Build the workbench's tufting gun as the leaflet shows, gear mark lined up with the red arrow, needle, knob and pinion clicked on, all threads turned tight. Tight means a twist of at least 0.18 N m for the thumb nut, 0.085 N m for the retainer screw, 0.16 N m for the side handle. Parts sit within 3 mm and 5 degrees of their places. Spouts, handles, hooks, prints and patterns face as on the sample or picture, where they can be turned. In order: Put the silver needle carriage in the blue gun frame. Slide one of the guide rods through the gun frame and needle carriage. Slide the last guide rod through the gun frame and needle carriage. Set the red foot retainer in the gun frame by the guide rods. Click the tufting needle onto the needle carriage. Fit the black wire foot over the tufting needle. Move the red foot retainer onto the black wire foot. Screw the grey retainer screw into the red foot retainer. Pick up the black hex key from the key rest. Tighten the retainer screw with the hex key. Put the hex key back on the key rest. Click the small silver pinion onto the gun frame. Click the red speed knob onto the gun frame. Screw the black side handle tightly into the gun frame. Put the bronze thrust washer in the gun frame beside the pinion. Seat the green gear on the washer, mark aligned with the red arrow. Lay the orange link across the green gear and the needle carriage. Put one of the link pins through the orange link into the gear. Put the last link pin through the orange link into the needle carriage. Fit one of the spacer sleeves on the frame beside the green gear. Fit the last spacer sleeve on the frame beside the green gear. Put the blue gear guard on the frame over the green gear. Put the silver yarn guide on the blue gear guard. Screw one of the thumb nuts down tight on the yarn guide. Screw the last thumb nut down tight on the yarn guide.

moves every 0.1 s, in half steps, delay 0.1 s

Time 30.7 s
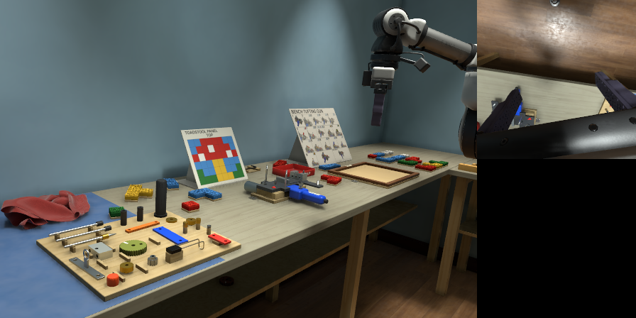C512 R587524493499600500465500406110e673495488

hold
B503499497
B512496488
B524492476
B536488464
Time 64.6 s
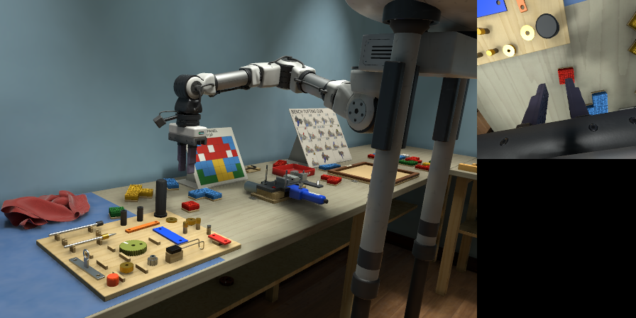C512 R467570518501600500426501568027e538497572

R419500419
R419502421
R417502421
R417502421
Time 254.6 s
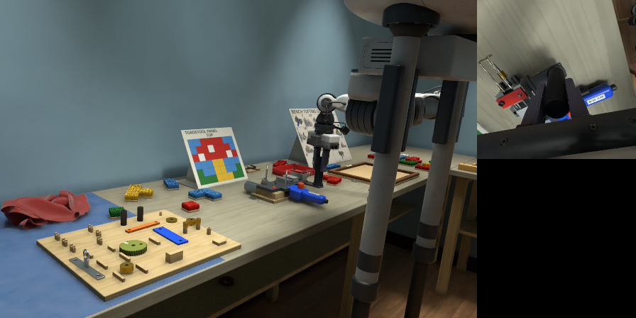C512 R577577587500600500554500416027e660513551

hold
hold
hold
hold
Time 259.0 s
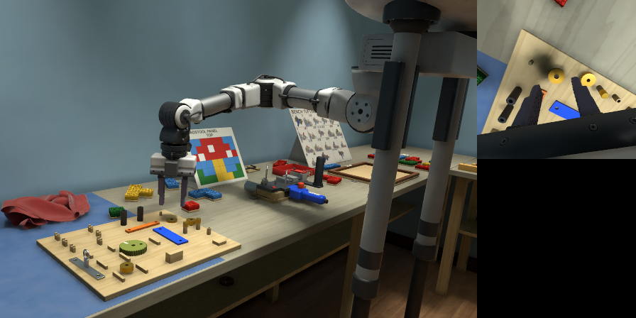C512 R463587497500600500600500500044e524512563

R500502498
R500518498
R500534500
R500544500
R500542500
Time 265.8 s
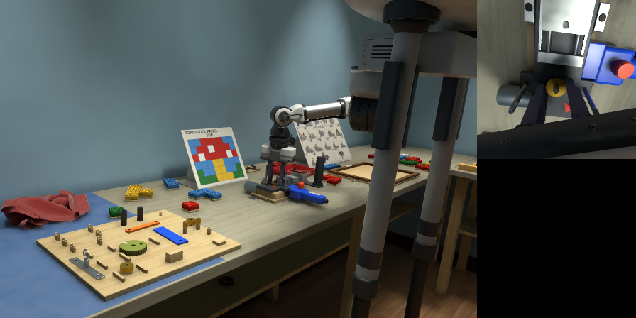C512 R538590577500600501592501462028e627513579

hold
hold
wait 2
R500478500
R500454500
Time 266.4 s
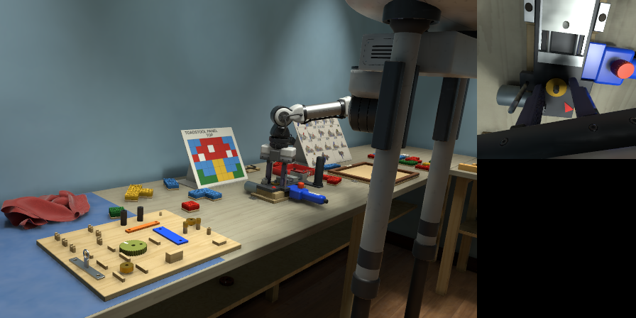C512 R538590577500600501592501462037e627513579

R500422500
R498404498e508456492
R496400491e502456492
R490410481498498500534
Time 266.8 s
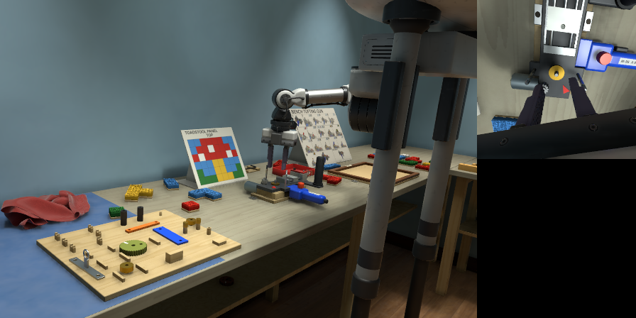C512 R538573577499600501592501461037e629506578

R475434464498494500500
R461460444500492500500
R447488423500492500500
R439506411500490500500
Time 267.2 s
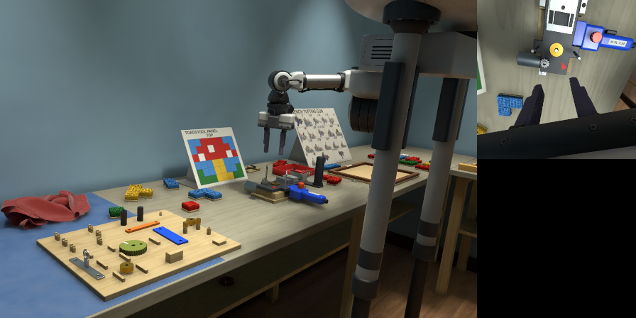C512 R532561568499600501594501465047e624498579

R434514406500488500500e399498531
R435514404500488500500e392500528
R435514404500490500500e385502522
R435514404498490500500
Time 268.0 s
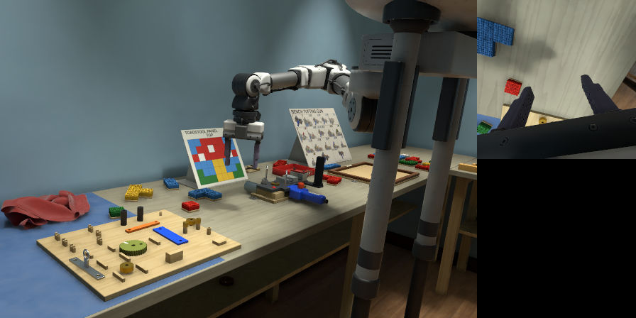C512 R505566529500600501598500480071e578496586

R435514404500488502500
R435512404500488500500e378514459
R435512404500490500500
R435512404498490500500
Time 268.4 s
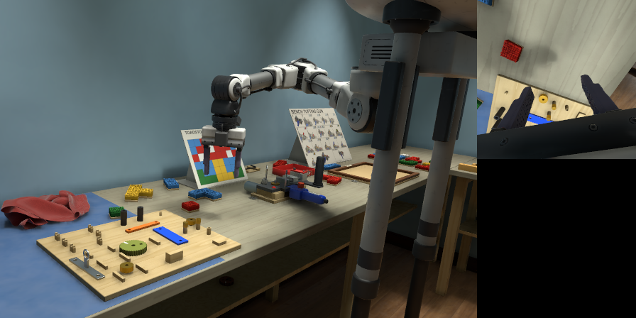C512 R492569510500600501599500488071e552497580

R435514404498488502500
R435514404500488502500
R435512404500488502500
R435512404500490500500
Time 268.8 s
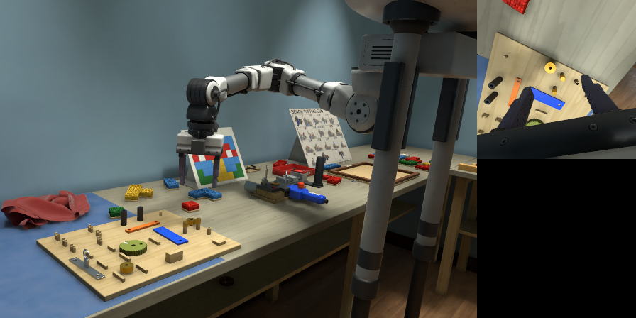C512 R478572490500600501600500496071e530500567

R435512404500490500500
R435512404500490502500
R435514404498488502500
R435514404498488502500
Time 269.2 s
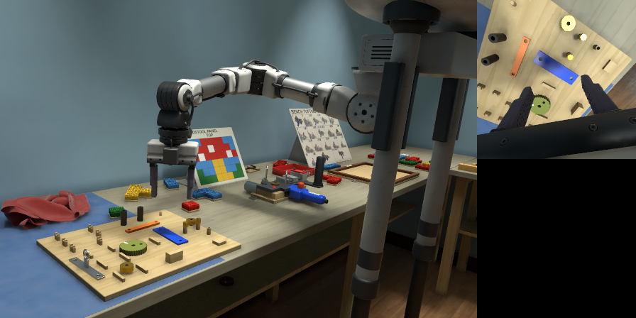C512 R465575470500600501600500503071e513502549

R438514411500490502500
R445516423500492502500
R459528444500494502500
R473538463500496502500
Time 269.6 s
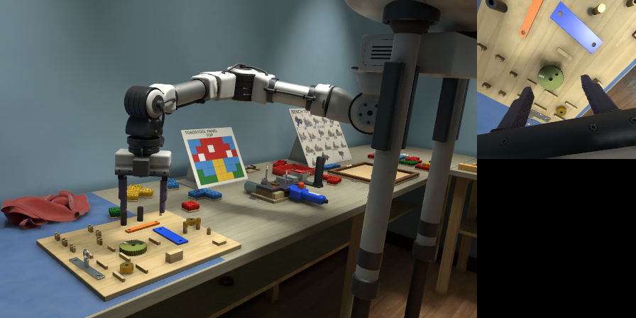C512 R453578453500600501599500510071e503507530

R487538483
R495528495
hold
R500504500
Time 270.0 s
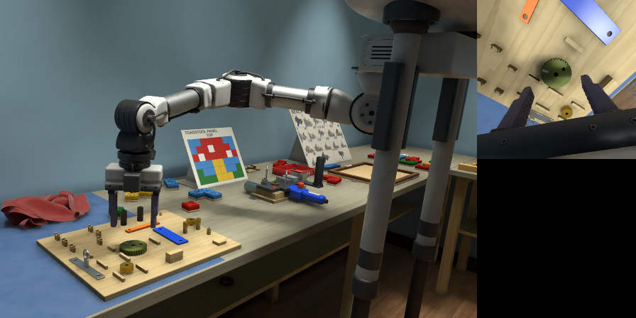C512 R451585450499600501599500511071e500511524

R500500500
hold
R500504502
R500518502
R500536502
R500546500
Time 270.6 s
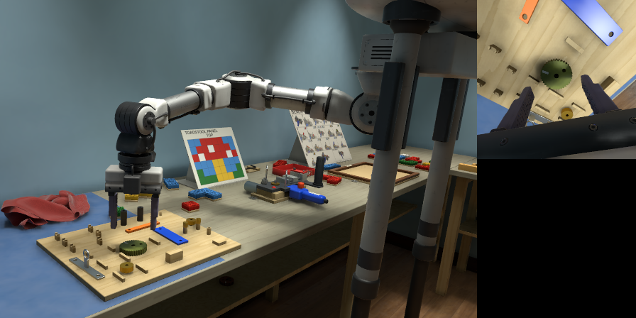C512 R451586450499600501599501511071e500512524

R500544500500498500500e497532497
R500534500
R500522500
R500512502
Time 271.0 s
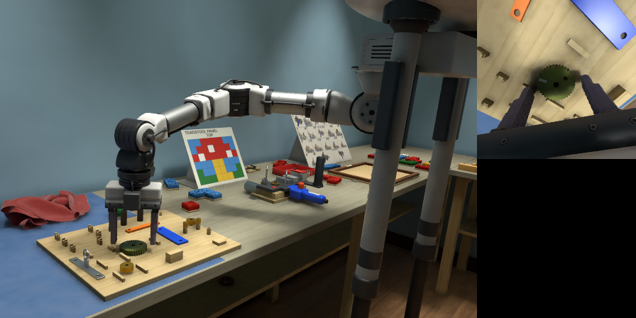C512 R451595450499600501599500512071e500517524

R500504500
hold
R500500500500500500460
R500500500500500500460
R500500500500500500460
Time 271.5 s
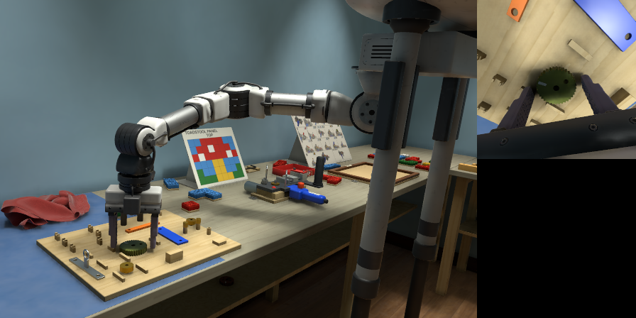C512 R451597450499600500599501512071e500518524

R500500500500500500460
R500500500500500500490
R500500500500500500490
R500500500500500500490
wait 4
R500480500
R500456502
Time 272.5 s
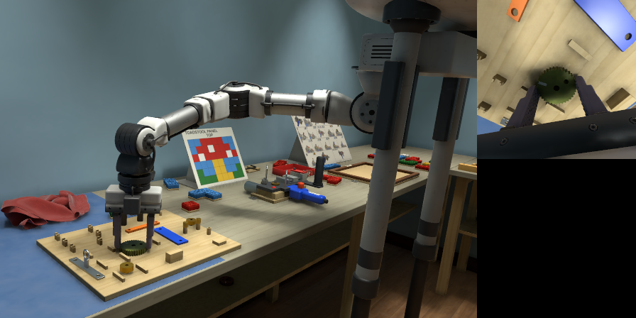C512 R451597450499600500599501512055e500518524

R505434507500498500500
R511426515500494498500
R523432534500486498500
R534444552500478500500
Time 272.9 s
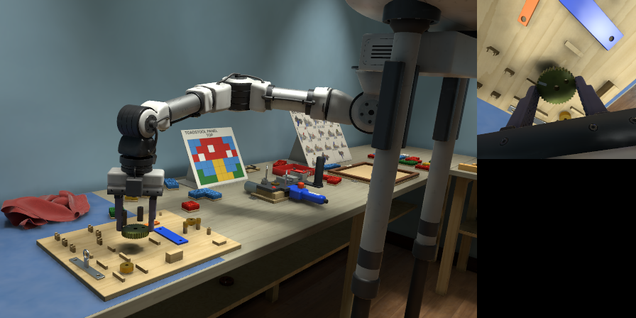C512 R452585451499600500599501514055e501512526

R548462572500470500500
R557476584500466500500
R564484594500462498500
R564486594500462498500
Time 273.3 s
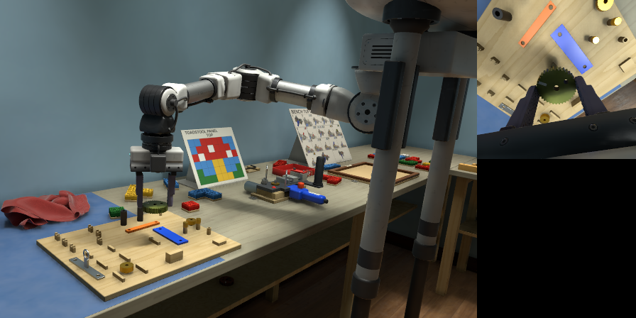C512 R461576465499600500595501533055e508506542

R564486594500462498500
R564486594500460498500
R563484596500460500500
R564484594500462500500
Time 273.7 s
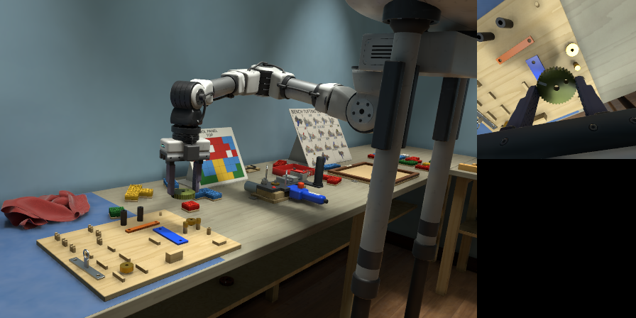C512 R474573484499600500582500557055e522503560

R564486594500462498500
R562486593500462498500
R562486593500462498500e603502561
R564484594500462500500
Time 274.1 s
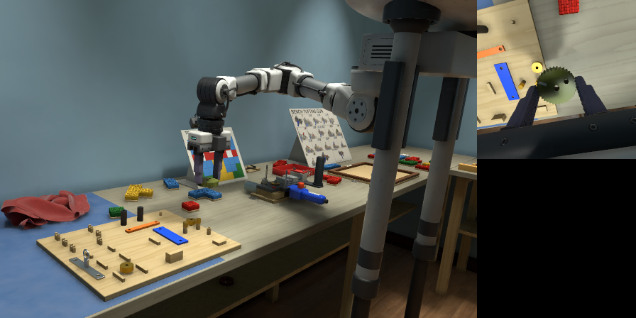C512 R487570503500600500563500577055e541501575

R564484592500460500500
R562484593500460500500
R562486593500462498500
R562486593500462498500
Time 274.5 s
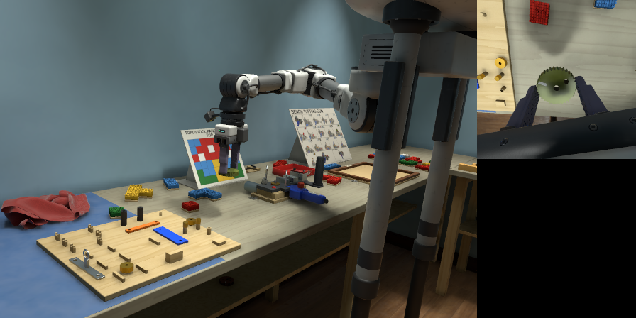C512 R500567522499600500540501592055e565502585

R564486592500462498500
R564484592502460500500
R562484591500460500500
R562484593500460500500
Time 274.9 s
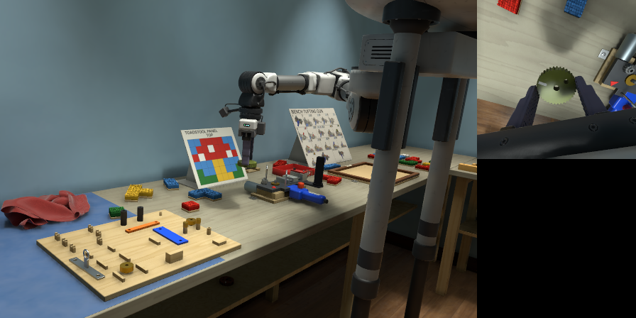C512 R513564541500600500514500599055e591503588

R562484593500462500500
R562486593500462500500
R560488591500462498500
R559492586502462498500
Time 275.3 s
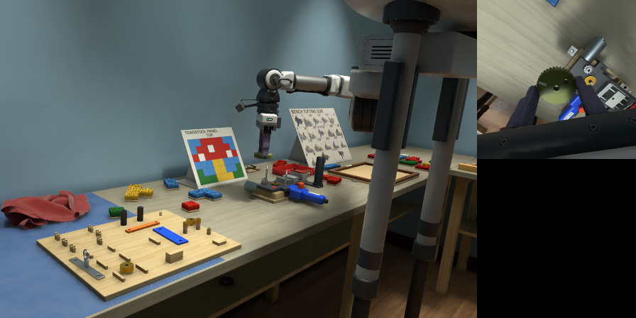C512 R526561560499600499487500599055e614506584

R550506572502468500500
R539526556500476500500
R525550536500486500500e527540489
R514568521500492500500
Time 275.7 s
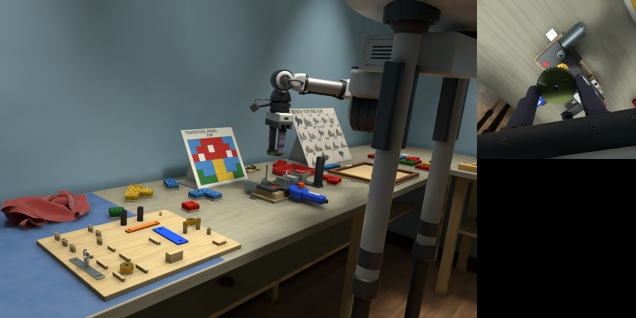C512 R536562575500600500465500594055e627510579

R504572509
R501566504
R500548500
R500530500
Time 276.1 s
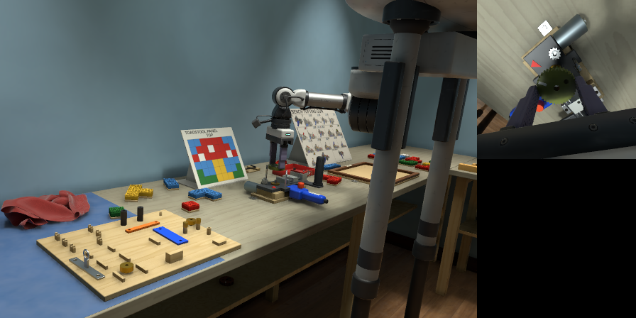C512 R538576578500600500462500592055e629518579

R500512500
hold
hold
R500510498
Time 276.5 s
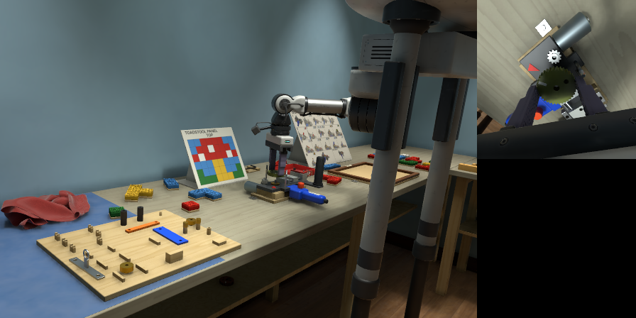C512 R538580578500600500462500592055e629520578

R500520498
R500526498
R498522500
R500518500
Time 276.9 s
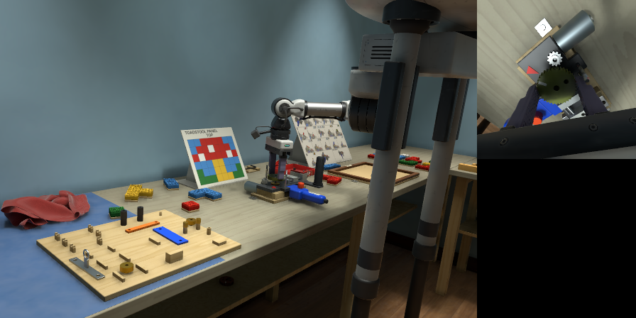C512 R538584577500600500462500592055e629521578

R500516500
hold
hold
hold
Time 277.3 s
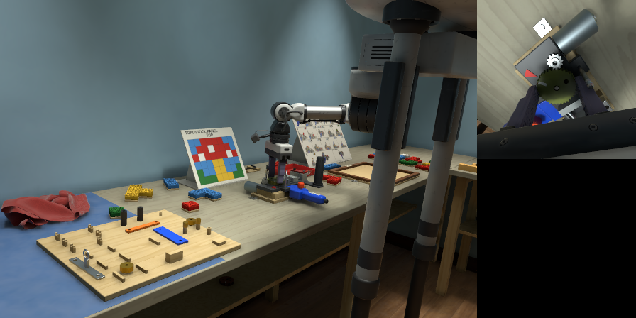C512 R538587577500600500462500592055e629523578

R500500500500500500510
hold
hold
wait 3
R500478500
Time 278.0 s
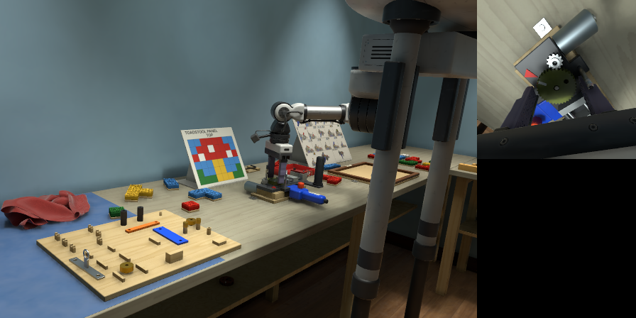C512 R538587577500600500462500592065e629523578

R500454500
R500424500
R499408496500498498500
R490408488e486460507
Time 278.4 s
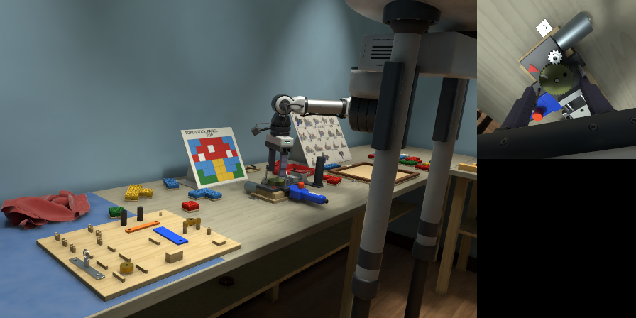C512 R538578577500600500462500592065e629518578

R478424477500496500460e475468511
R460450459500494500460
R445474441500490500460
R430496426500488500500
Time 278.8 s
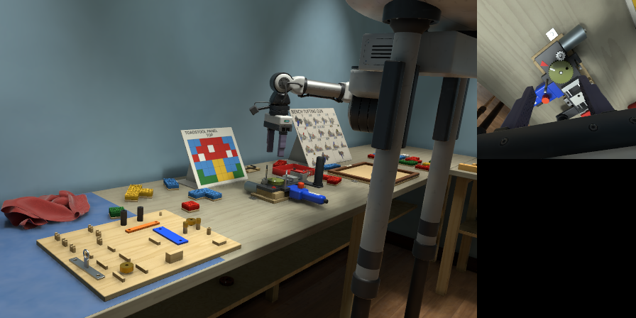C512 R534562573500600501459500591065e624510581

R423508420500488500471
R422512416500488500500
R422512416500488500500
R422514416500488502500e379506511
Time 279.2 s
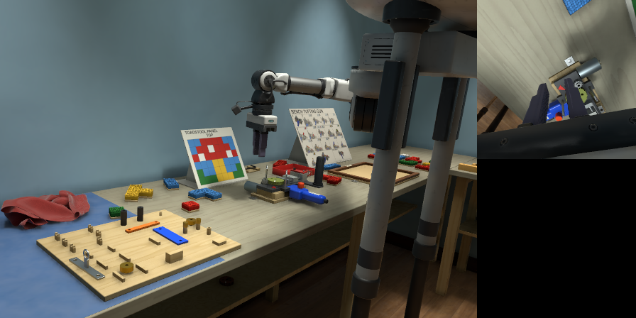C512 R519563557501600501452500588025e604508587

R420514415498488502500
R420512415498488502500
R422510416500488500500
R422512416500488500500
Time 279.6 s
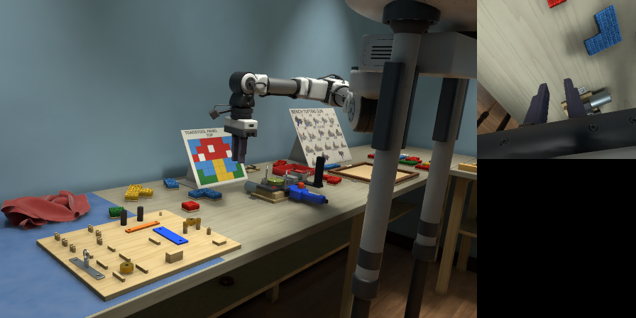C512 R503565540500600500444500583023e579508588

R422512416500488502500
R422512418500488502500
R422512418500486500500
R420512415500486500500e394514450
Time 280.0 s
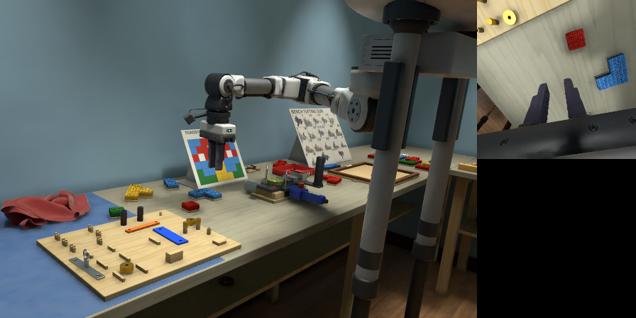C512 R487568523500600501437500578023e554508582

R420512415500488502500
R422512416500488502500
R422512416500488502500
R422512416500488502500
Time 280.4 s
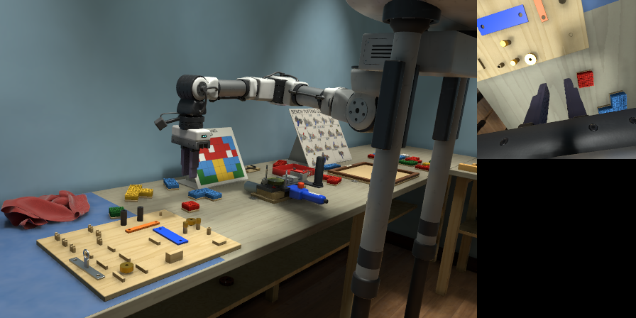C512 R470571505500600501431500572023e533510571

R424516418500488500500
R434530428500490500500
R445544443500492502500
R465556464498494502500
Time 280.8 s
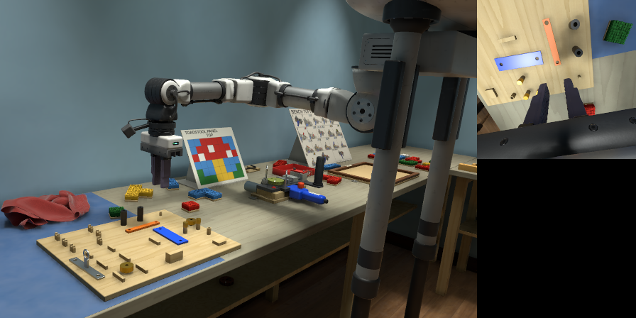C512 R455574489501600501425500566023e516512555

R480560481
R492550492
R498532498
R500514500
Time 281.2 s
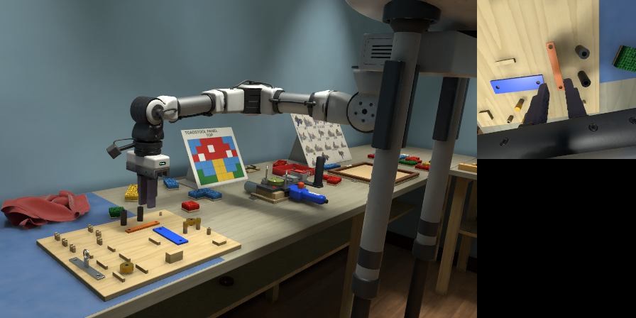C512 R450586484501600500423500564023e512518549

hold
R500500502
hold
R500502502
R500518502
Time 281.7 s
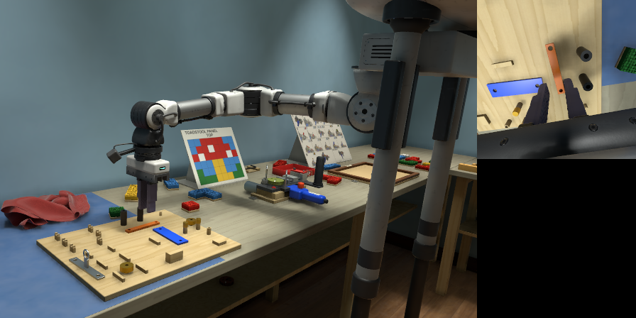C512 R450588484500600500423500564023e512519549

R500534502
R500544502
R500542500
R502534500
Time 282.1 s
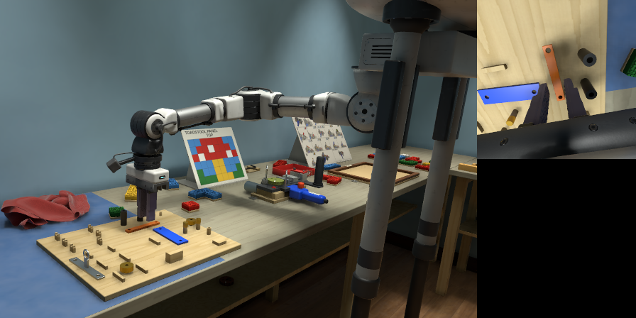C512 R450594484500600500423500564023e512522549

R500524500
R500512500
hold
hold
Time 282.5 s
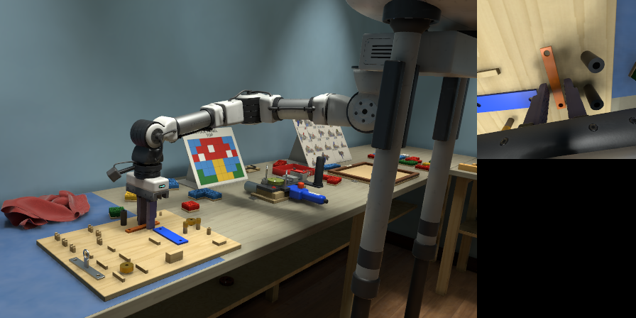C512 R450599484500600500423500564023e512524548

R500500500500500500476
hold
hold
hold
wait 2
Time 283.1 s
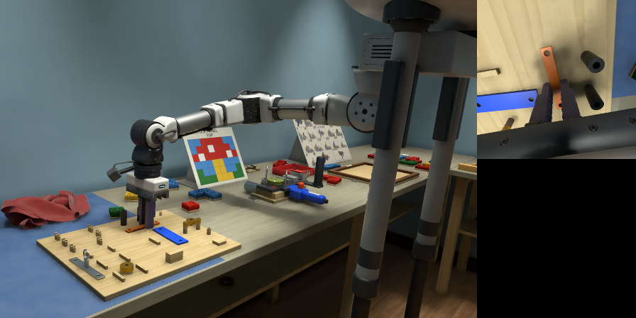C512 R450599484500600500423500564013e512524549

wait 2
R500478500
R502454502
R508432510
R520424521e518468529
R537434539500502500500
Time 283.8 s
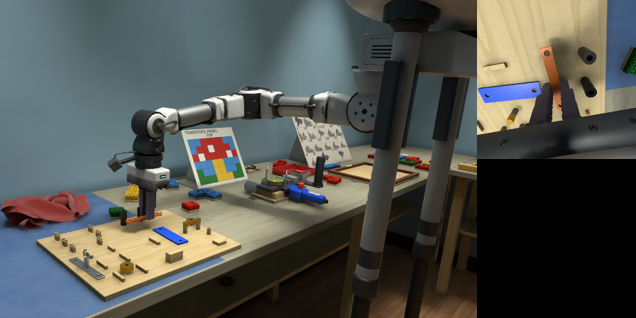C512 R451591485500600500423500564013e513520550

R553452559502504500500
R566474574500506500500
R574486582500506498500
R577492586500506498500
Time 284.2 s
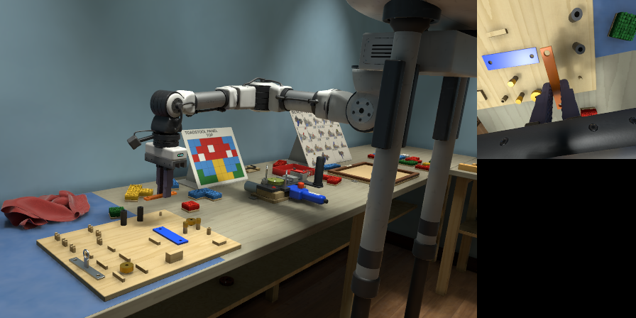C512 R460580495499600500425499566013e522515562

R577492586500506498500
R577490586500508500500
R577490586500508500500
R577492586500506498500
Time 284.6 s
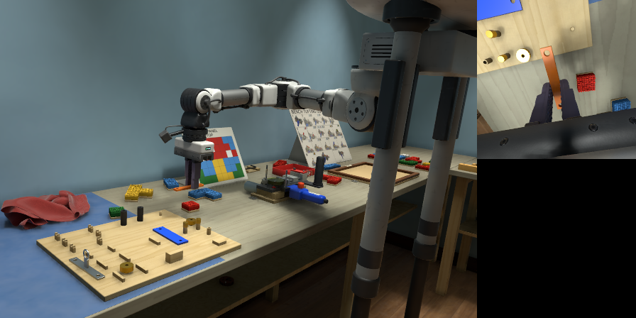C512 R476578513499600500428499569013e541513576

R578492584500506498500e609496544
R578490584500506498500e616500540
R578490584500506498500
R578490584500506500500
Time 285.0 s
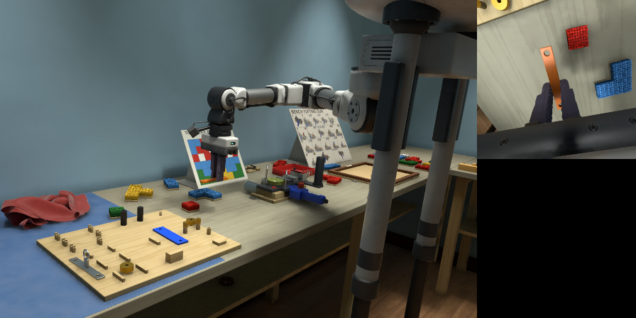C512 R492576530499600500431499572013e564512586

R578492584500506500500
R577492586500506500500
R575492586500506498500
R576490584500506498500
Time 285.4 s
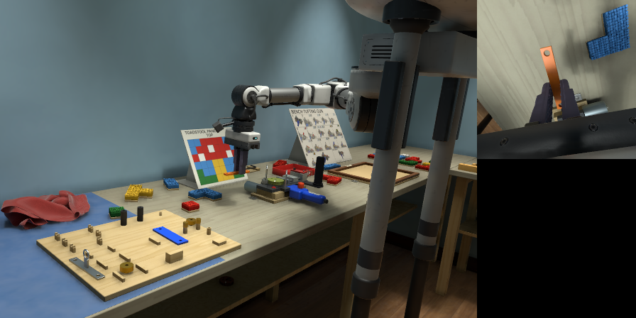C512 R508574547499600500434499575013e590511589

R578490584500506498500
R578490584500508500500
R577490586500508500500
R575490586500506500500e595504465
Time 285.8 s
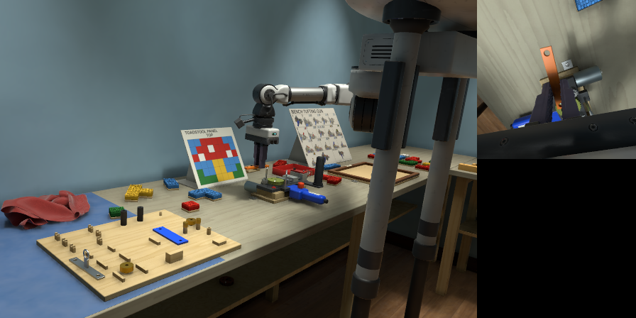C512 R524573565500600500438500578013e613509585

R574492584500506500500
R566500574502506498500
R556510561502506498500
R540528541
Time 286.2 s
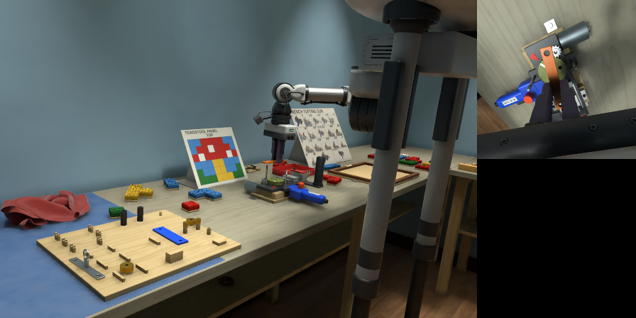C512 R540571581500600500441500581013e630510577

R525542526
R510540512500500500500
R501528504
R500514502
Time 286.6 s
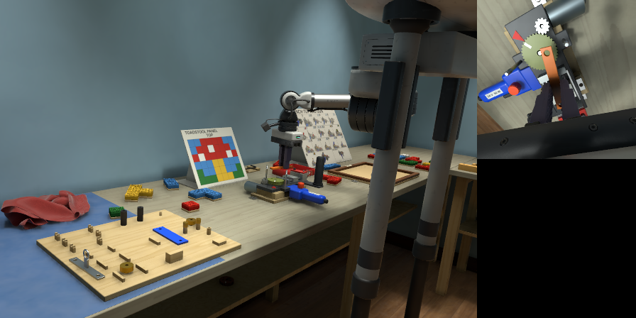C512 R546578588500600500443500582013e635513575

hold
hold
hold
R500510498
R501520496
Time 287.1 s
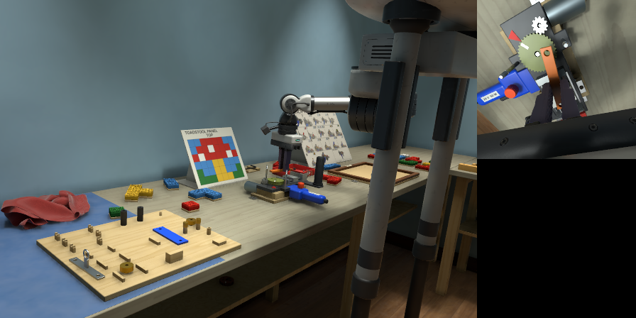C512 R546580588500600501443500582013e635514575

R500522498
R498518500
R498514500
R500512500
